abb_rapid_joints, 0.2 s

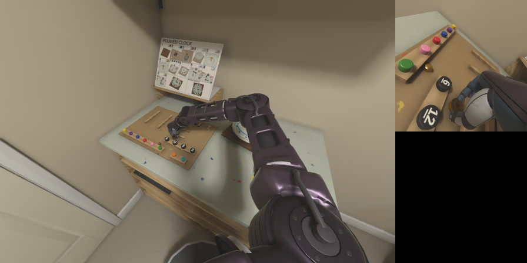R joints 90 47 -113 81 74 -32 30, 604 -222 22, 0 0 -100, 96 29 0, 10, tips 13 24 104, 13 55 105, 6 36 58, -8 34 52, -18 33 47. Torso joints 606. Base. Head -34 44. Camera 120 -48 532, 60 -40 -69, -56 -83 0
MoveAbsJ [89.5,47.1,-113.5,81.5,74.1,-32.1,30.2], vmax, fine, tool0;
g_MoveTo 9.6;
Set_thumb [12.7,23.6,104.1];
Set_index [13.1,55.3,105.5];
Set_middle [5.6,36.4,57.8];
Set_ring [-8.3,33.6,51.7];
Set_little [-17.6,33.3,46.5];
Set_torso [605.9];
Set_base [0.0,0.0,0.0];
Set_head [-33.9,43.6];

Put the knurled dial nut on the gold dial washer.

MoveAbsJ [89.5,47.0,-113.5,81.4,74.2,-32.1,30.1], vmax, fine, tool0;
g_MoveTo 0.0;
Set_thumb [13.7,36.0,100.5];
Set_index [14.7,42.7,101.6];
Set_middle [5.6,36.4,55.3];
Set_ring [-8.3,33.7,50.7];
Set_little [-17.8,33.3,44.9];
Set_base [-0.1,-0.1,0.0];
